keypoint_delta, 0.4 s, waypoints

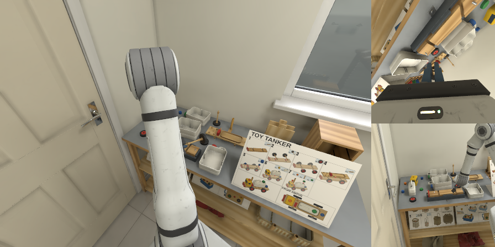R -7 619 583, 43 66 62, -42 -47 78, 7. Base. Head -51 39. Camera 1534, 0 63 78, 100 0 0

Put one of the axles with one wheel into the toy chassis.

R498530508491490518482509500 B500500500 E499500
